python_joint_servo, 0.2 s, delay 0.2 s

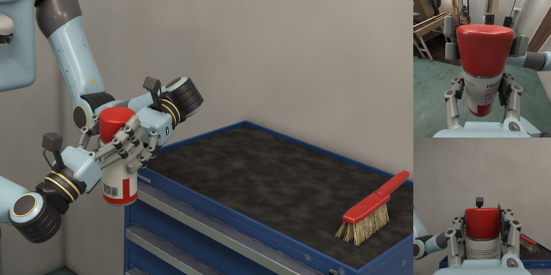R joints 42 -7 48 119 -89 93, 575 21 266, -5 83 56, 99 10 -6, 63. L joints 33 -3 86 66 -87 123, 574 6 186, 21 -93 -30, -97 -23 5, 64. Torso joints 562. Camera 1443 -688 677, -63 68 -37, 72 70 6
right.servo_j([0.730, -0.126, 0.843, 2.069, -1.550, 1.624])
right.gripper.move(0.063)
left.servo_j([0.576, -0.055, 1.493, 1.147, -1.526, 2.155])
left.gripper.move(0.064)
torso.move(0.562)

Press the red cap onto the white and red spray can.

right.servo_j([0.723, -0.126, 0.865, 2.066, -1.538, 1.646])
right.gripper.move(0.090)
left.servo_j([0.574, -0.054, 1.493, 1.144, -1.526, 2.149])
left.gripper.move(0.054)
